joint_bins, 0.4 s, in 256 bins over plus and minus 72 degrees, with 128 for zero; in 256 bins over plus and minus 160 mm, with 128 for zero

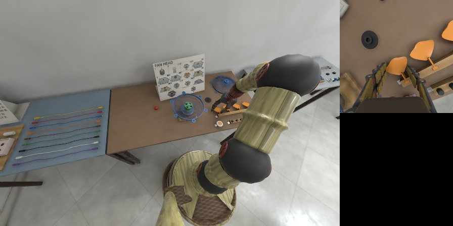R joints 36 10 35 96 13 41 -18, 470 -273 25, 7 13 -99, -47 -87 -15, 62. Torso joints 115. Base. Camera 43 178 792, 51 -8 -86, -15 -99 0

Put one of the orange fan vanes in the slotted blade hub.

128 128 128 128 128 127 129 100 128 128 128 128
